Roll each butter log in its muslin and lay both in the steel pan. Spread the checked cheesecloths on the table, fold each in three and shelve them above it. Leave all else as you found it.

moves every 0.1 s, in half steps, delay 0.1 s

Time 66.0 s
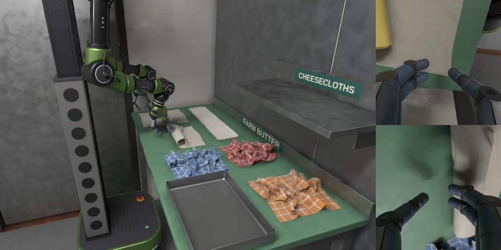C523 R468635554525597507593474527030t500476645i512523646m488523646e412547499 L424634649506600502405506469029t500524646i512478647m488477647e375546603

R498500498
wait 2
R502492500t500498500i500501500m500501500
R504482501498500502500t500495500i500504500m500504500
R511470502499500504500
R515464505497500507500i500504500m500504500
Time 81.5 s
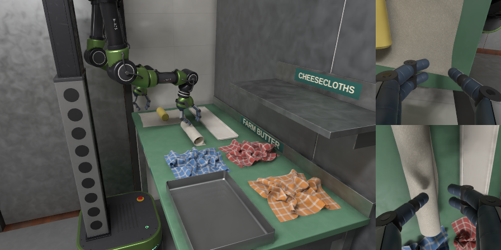C523 R504625565538592511588460526030t500476646i512523647m488523647e429549515 L424634649506600502405506469029t500524646i512478647m488477647e375546603

R487518497
R500518498
R507514503
R511512502
R513506503
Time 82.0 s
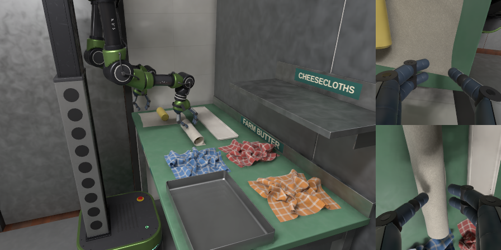C523 R502629564539591512588459525030t500476646i512523647m488523647e427549514 L424634649506600502405506469029t500524646i512478647m488477647e375546603

R515500505
R515496505
R518494506
R518494506
R520494506
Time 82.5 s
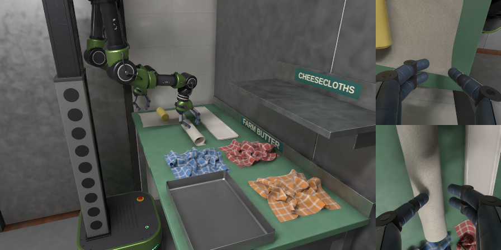C523 R505629565539591512588459525030t500476645i512523647m488523647e430549515 L424634649506600502405506469029t500524646i512478647m488477647e375546603

R519496504
R520496506
R520498506
R518498506t500499500
R518498506
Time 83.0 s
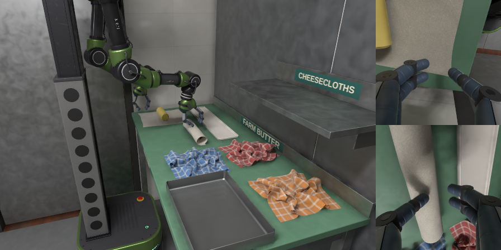C523 R509628567539591512588459525029t500477645i512523647m488523647e434548518 L424634649506600502405506469029t500524646i512478647m488477647e375546603

R520498506
R520500506t500498501
R518500506t500498501
R518500506
R518502506t500497501
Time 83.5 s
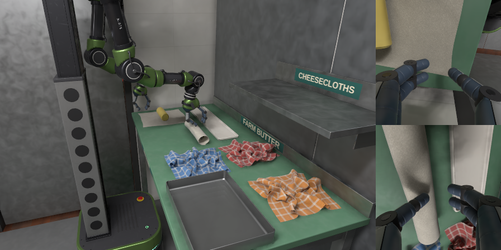C523 R514628568539591512588459525028t500477645i512523647m488523647e438548520 L424634649506600502405506469029t500524646i512478647m488477647e375546603

R513502503
R506500501t500497501
R500494500
R498488498t500496501
R498478498
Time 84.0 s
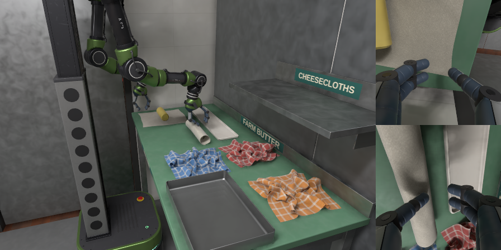C523 R517628569539591512588459525030t500476646i512523647m488523647e440547522 L424634649506600502405506469029t500524646i512478647m488477647e375546603

R498472498t500500499
R498476498t500502499
R498488498
hold
hold
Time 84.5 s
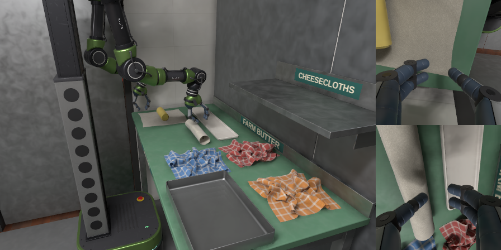C523 R516624569539591512588459525031t500475645i512523647m488523647e439548521 L424634649506600502405506469029t500524646i512478647m488477647e375546603

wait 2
R491498514498500502500
R483498533
R470498558497498507500
R459498575498496509500
R453498582496496511500
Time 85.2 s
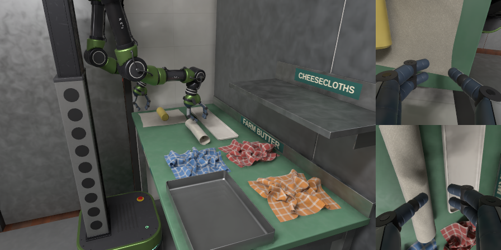C523 R514624573537592511588461526030t500475645i512523647m488523647e440547523 L424634649506600502405506469029t500524646i512478647m488477647e375546603

R447498584496496511500
R447498582497496513500
R444500580497496513500
R441508577497498515500
R439514573497500515500
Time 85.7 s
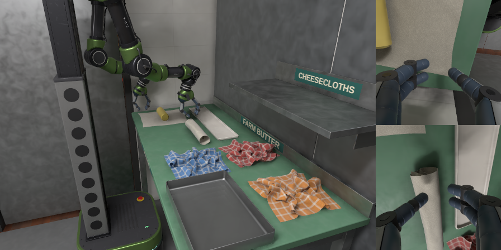C523 R503624591529595509590469530030t500475645i512523647m488523647e444545531 L424634649506600502405506469029t500524646i512478647m488477647e375546603

R433522568497500515500
R432526562495500515500
R440526552497500513500
R451522540498500511500
R468514522
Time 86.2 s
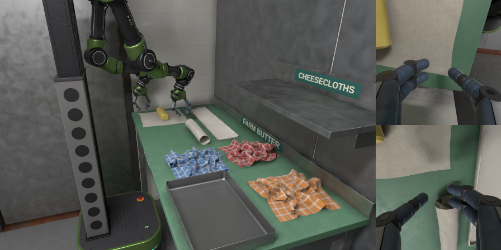C523 R490629606519598506593480530030t500475645i512523647m488523647e447542542 L424634649506600502405506469029t500524646i512478647m488477647e375546603

hold
hold
hold
R500498498
hold
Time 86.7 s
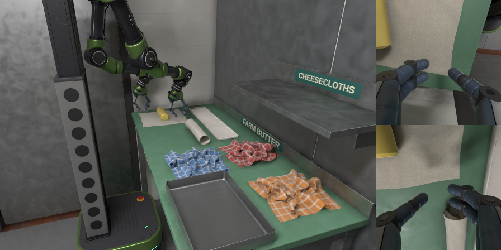C523 R486630609517598505594482530030t500475645i512523647m488523647e448540545 L424634649506600502405506469029t500524646i512478647m488477647e375546603

R491496496t500501500m500499500
R478492493
R458490485t500502500i500499500m500498500 Lt500498500i500501500m500501500
R436488478498500502500t500505499i500496499m500496499
R421488475t500502500i500499500m500499500 Lt500497499i500503499m500503499
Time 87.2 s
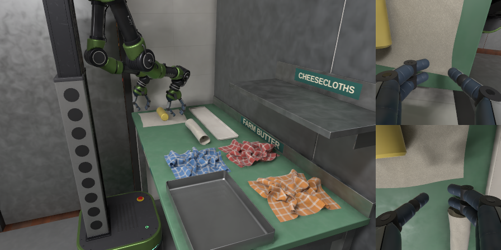C523 R482629608517598506594483530028t500477645i512522646m488522647e446542542 L424635649506600501405506469028t500523646i512478647m488478647e375546603

R415490476t500505499i500496499m500496499 Lt500499500i500502500m500502500
R412494481499500504500t500499501i500500501m500500501 Lt500499500
R413500487499500506500
R410506493498500509500
R409512498496500511500t500499500
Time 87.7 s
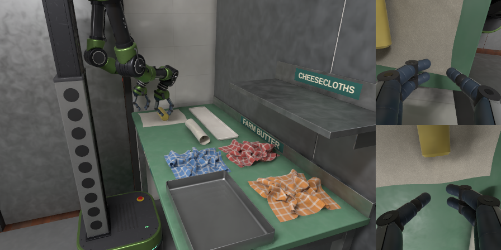C523 R463628604514599504594486531024t500479646i512520647m488521647e436546533 L424634649506600502405506469024t500521646i512480647m488480647e375546603

R410516500496500511500
R412522499496500511500
R416528500496500511500 L498504498500500502500
R420534500497500513500 L498512498499500506500
R432538497497500513500 L495520497498500509500
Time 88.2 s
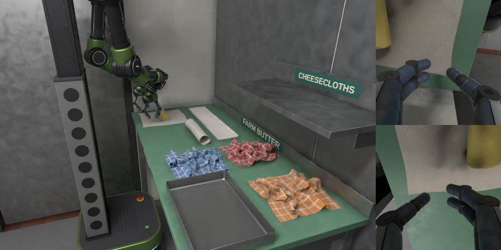C523 R445633604506600501595494531025t500478646i512521647m488521647e432547531 L424635649505600502405505469024t500521646i512480647m488480647e375546604

R446538496498500511500 L495526497498500509500
R464530496500500508500 L495522497
L495514497498500502500
hold
L498500498
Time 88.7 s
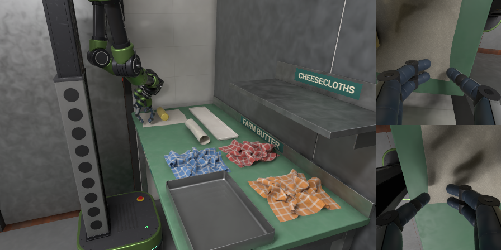C523 R436639604500600500595500531025t500478646i512521647m488521647e432546534 L423639649501600500405500469024t500521646i512480647m488480647e377547606

hold
hold
R500502498 L500502498
R500506498 L500506498
R502510500 L500510498
R502514500 L500512500
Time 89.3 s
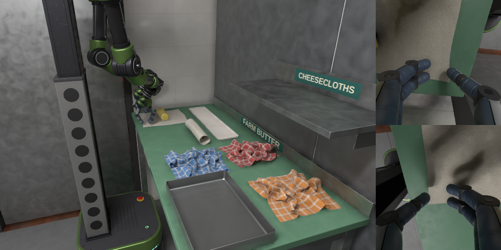C523 R435640603500600500595500531025t500478646i512521647m488521647e432546534 L423640649501600500405500469024t500521646i512480647m488480647e378547606

R502516500 L502514500
R502516500 L502516500
R502514498 L500514498
R500510498 L500510498
R500506498
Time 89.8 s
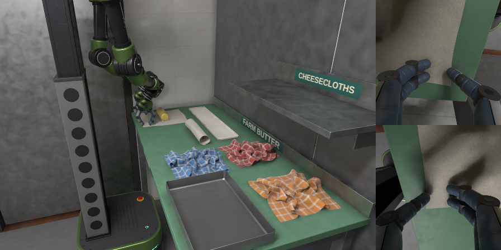C523 R436643604500600500595500531025t500478646i512520647m488520647e433546536 L423643649500600500405500469024t500521646i512480647m488480647e379547607

hold
L498506498
hold
Rt500501500 Li500499500
Lt500501500
Rt500503499i500498499m500498499 Lt500498499i500502499m500502499
Rt500508497i500494498m500494498 Lt500494498i500505499m500505499
Rt500512496i500490497m500490497 Lt500490497i500508498m500508498
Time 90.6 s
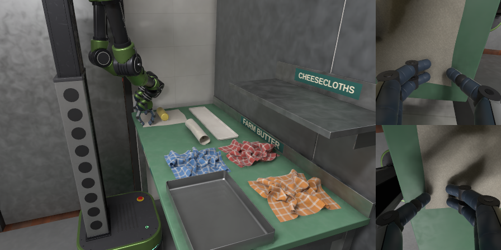C523 R436643604500600500595500531022t500480645i512519646m488519646e433546536 L423643649500600500405500469022t500520645i512481646m488481646e379547608

Rt500511496i500491497 Lt500487496i500510497m500510497
Ri500493499m500494499 Lt500491497m500507498
Rt500501500i500498500m500498500 Lt500497500i500503500m500503500
Rt500497502i500501501m500500501 Lt500502502i500500501m500500501
Ri500502501m500501501 Lt500503502m500499501
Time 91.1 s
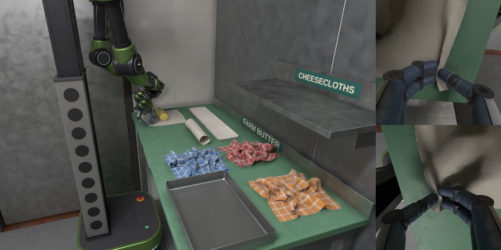C523 R436644604500600500595500531002t500491641i512510644m488510644e433546537 L423644649501600500405501469001t500508642i512490644m488490644e379548608

Rt500495503i500504502m500503502 Lt500505502i500497502m500497502
Rt500496502 Lt500506503i500496502m500496502
Rt500500501i500500501m500500501 Lt500506503i500495502m500496502
Rt500503499i500497499m500498499 Lt500506502m500496502
Rt500508497i500494498m500494498 Lt500501501i500499501m500499501
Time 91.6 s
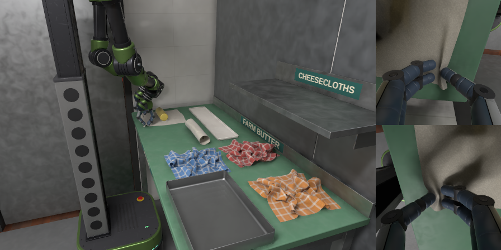C523 R436643604500600500595500531007t500488644i512512645m488512645e433546536 L423643649501600500405501469008t500512644i512487646m488488646e379547608

Rt500509497i500493498m500493498 Lt500496499i500504499m500503499
Rt500506498 Lt500492497i500507498m500506498
Rt500502500i500497500m500497500 Lt500491497i500507498m500507498
Rt500502500i500497500 Lt500490495i500509497m500509497
Lt500493497
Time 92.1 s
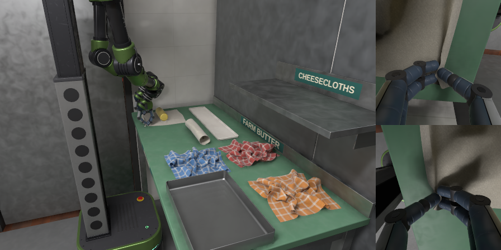C523 R436643604500600500595500531000t500494642i512507644m488507644e433546537 L423644649501600500405500469000t500506642i512493644m488492644e379548608

Rt500507497i500494498m500494498 Lt500491496i500508497m500508497
hold
Rt500512494i500490496m500490496 Lt500489494i500509496m500510496
Rt500513493i500489495m500489495 Lt500488494i500510496
Ri500488495 Lm500510496
Rt500513493m500489495 Lm500510496
Lm500511496
Lt500488494
Li500510495
Lm500511495
Lt500487493i500511495
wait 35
R502494500500500498500 L500494498
R504486499 L502486500502500498500
R509474502501500496500m500489495 L506474501501500496500
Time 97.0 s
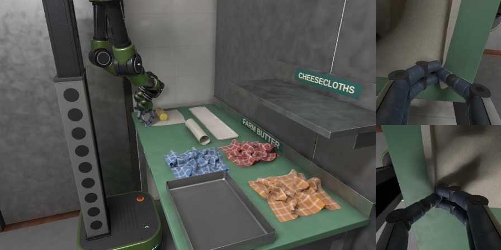C523 R436643604500600500595500531000t500495642i512505645m488506644e433546536 L423643649501600500405501469000t500505642i512495644m488494644e379547608

R513466503503500493500 L511466502503500493500
R517462504502500491500 L515462503503500493500
R519462504502500491500 L517462504503500493500
R520464506502500491500 L520464506502500491500
R522466505502500491500 L520466506502500491500
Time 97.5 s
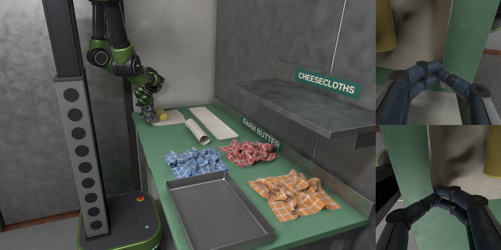C523 R440636605505600501595495531000t500495642i512505645m488505644e432546533 L426636650505600501405505469000t500505642i512495644m488495644e377547606

R526468506504500491500 L524468507504500491500
R528468508504500491500 L526468506504500491500
R528470508504500491500 L530470508504500491500
R531472509502500491500 L531472509502500491500
R533478509502500491500 L533478511502500491500
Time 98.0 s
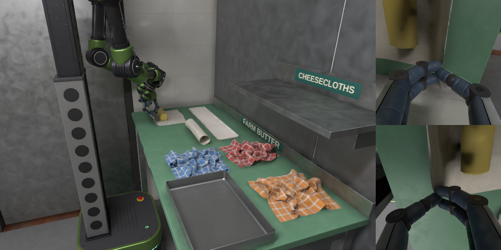C523 R446629607511599504594488531000t500495642i512505645m488505644e432547531 L432630652512599504406512469000t500505642i512495644m488495644e376547605

R535482511502500491500 L535482511502500491500
R537486510 L537486510503500493500
R538488512501500494500 L537488510503500495500
R540492512501500494500 L540490512501500496500
R540494512t500513493 L540494512501500496500
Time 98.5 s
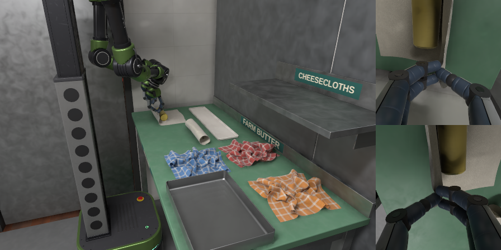C523 R454626610516599505594483531000t500495642i512505645m488505644e433546533 L440626654516598505406517470000t500505642i512495644m488495644e379547608

R540498512502500498500 L540498512
R540502512500500502500 L540502512500500500500
R539508510 L540508512498500502500
R538512512499500504500 L540512512499500504500
R535518509497500507500 L535516511497500507500
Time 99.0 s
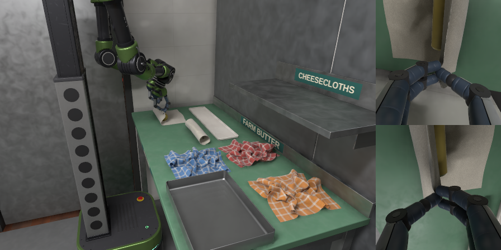C523 R463626612516598505594483531000t500495642i512505645m488505644e437545538 L449627657517598505406518470000t500505642i512495644m488495644e385549613

R533520509498500509500 L531520509498500509500
R528524508498500511500 L528524508496500511500
R526528506496500511500 L526528506496500511500
R520528506496500509500 L522526505498500509500
R515524503497500507500 L515522503497500507500
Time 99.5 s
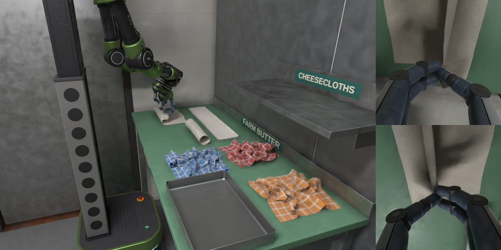C523 R469632615509600503595490531000t500495642i512505645m488505644e443541547 L456632660510599503405510469000t500505642i512495644m488495644e395549620

L506514501499500504500
R502506498500500502500
L500500498
hold
hold
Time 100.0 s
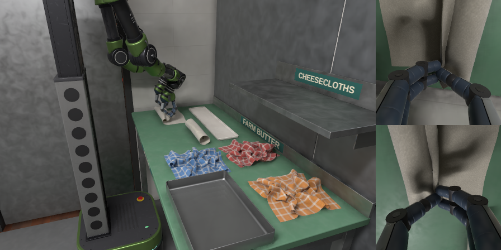C523 R471635615507600502595493531000t500495642i512505645m488505644e447538552 L457635660507600502405507469000t500505642i512495644m488495644e400549622

hold
hold
hold
R499498496
hold
hold
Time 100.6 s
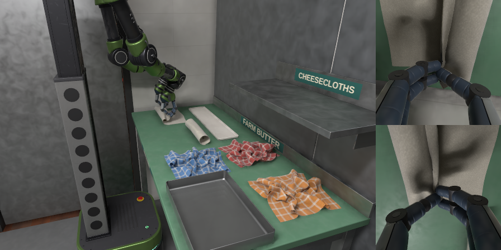C523 R471635615507600502595493531000t500495642i512505645m488505644e447538552 L457635660507600502405507469000t500505642i512495644m488495644e400548622

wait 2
R500500498 Lt500488494i500510495
Rt500507496i500495497m500494497 Lt500494497i500505498m500505498
Rt500495501i500505500m500505500 Lt500505502i500495501m500495501
Rt500487503i500512502m500512502 Lt500513503i500488502m500488502
Rt500485504i500513502m500513502 Lt500515504i500487502m500487502
Rt500489503
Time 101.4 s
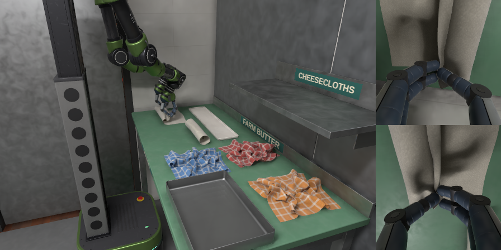C523 R471635615507600502595493531001t500491643i512509645m488509645e447538552 L457635660507600502405507469001t500509643i512491645m488490645e400548622

Rt500496501i500504501m500504501 Lt500505501m500496501
Lt500501500i500499500
hold
hold
hold
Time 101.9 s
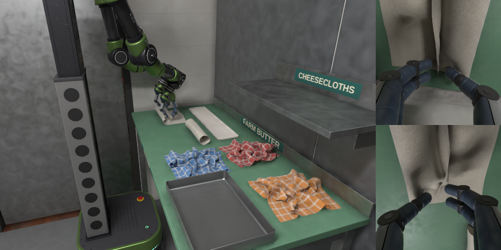C523 R471635615507600502595493531020t500481645i512518647m488518647e447538552 L457635660507600502405507469020t500519646i512482646m488481647e400548622

hold
L497498497
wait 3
R504502499t500499500i500501500m500501500 L506502499t500501500i500499500
R511506502t500497500i500503500m500503500 L513506501t500503500i500497500m500498500
R522508505 L522508505
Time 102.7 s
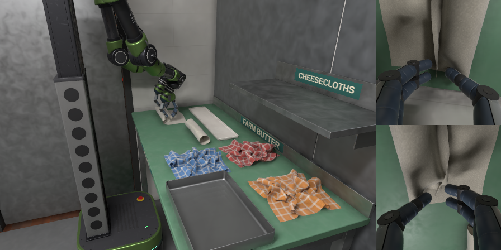C523 R471635615507600502595493531020t500481645i512518647m488518647e447538552 L457635660507600502405507469020t500519646i512482646m488481647e400548622

R528508508t500497500i500503500 L528508508t500503500i500497500m500497500
R535504511502500498500 L535504511502500498500
R535500511503500493500m500501500 L537500510503500493500
R528494504504500489500 L528494506504500489500
R518488498505500485500t500499500i500501500m500501500 L516488496505500487500i500499500m500499500
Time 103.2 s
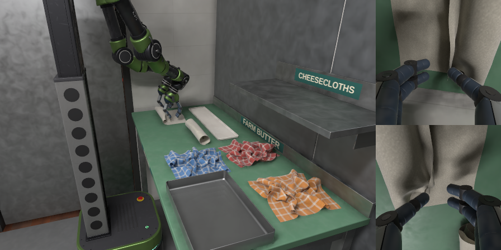C523 R477636617508600503595492531027t500477645i512522647m488521647e452533558 L464636662508600503405509469027t500523646i512478647m488478647e406548625

R506480490506500482500 L506480490506500482500
R502472489506500480500m500501500 L502470489506500480500t500501500
R501462487508500480500 L500460490507500478500
R502456489506500480500 L500456490508500480500
R500458490506500482500 L500458492506500482500
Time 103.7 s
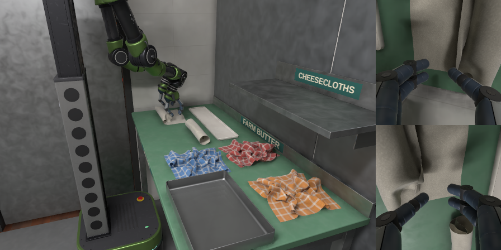C523 R480632617520598507593479530029t500476646i512522647m488522647e446539549 L466632661520598506407521470029t500524646i512478647m488478647e399549622

R500466492505500485500 L500464492503500487500
R499478494 L501478494502500491500
hold
L500496498
hold
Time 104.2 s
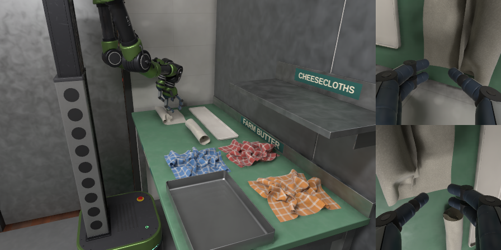C523 R481625616529595510590469529029t500476646i512522647m488523647e441543542 L467625660529595509410531470029t500524646i512477647m488478647e393549618

hold
hold
R506496482t500498500i500502500m500502500 L493498487
R513492466502500498500t500496500i500504500m500504500 L488496474
R526488443501500496500 L478494458
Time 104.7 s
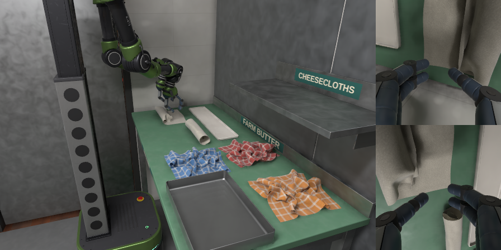C523 R481625615530595510590469529031t500475646i512523647m488523647e441543541 L466625660529595509410531470029t500524646i512477647m488478647e393549618

R533484427501500496500t500497500i500503500m500503500 L473492445
R539484417501500494500t500496500i500504500m500504500 L466492438
R542486415503500493500 L464494438
R545490416503500493500t500495500i500505500m500505500 L462496441
R545492416503500493500t500497500 L458498442
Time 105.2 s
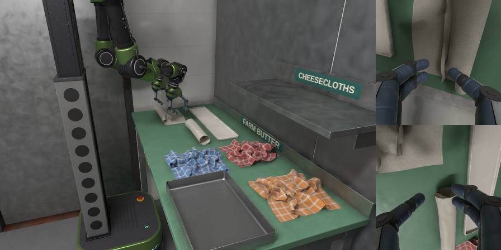C523 R489622599533594511589465529042t500470646i512529647m488529647e438546530 L460624648529595510410531471029t500524646i512477647m488478647e384548614

R547496418t500494500i500506500m500506500 L454500443
R547498418t500497500i500504500m500503500 L448504444498500502500
R547502418t500493500i500508500m500507500 L445512445
R549502417t500497500i500504500m500504500 L443520445499500504500
R547506418t500491500i500509500m500510500 L448530452
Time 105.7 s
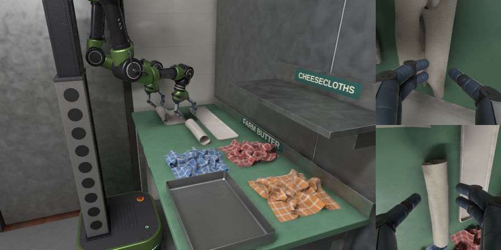C523 R499622582535593512588463529056t500463646i512537647m488536647e435548521 L450625636528595510409530470029t500524646i512477647m488478647e372546611

R548508422500502498500t500497500i500503500m500504500 L457536463498500502500
R540510434t500490500i500509500m500510500 L470538478
R531510448500504498500t500493500m500507500 L483536487
R517506467 L493524495498500500500
hold
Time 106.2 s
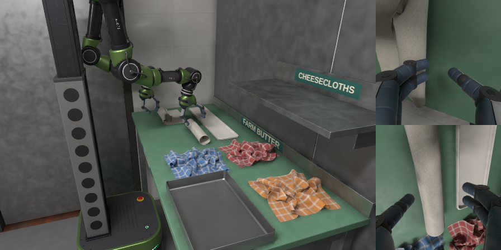C523 R509624567535593512588463528077t500452646i512546647m488547647e434548518 L443633630527596509409528470029t500524646i512477647m488478647e365545611

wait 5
R498500500
hold
hold
R498498500
hold
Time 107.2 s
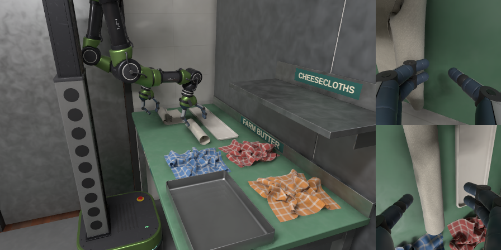C523 R509624566536593512589462527079t500451646i512547647m488548647e434548518 L443634630527596508409528470029t500524646i512477647m488478647e366545611

hold
L506502501
L513506503
L518508506
L518508506
L518504506
L518496506
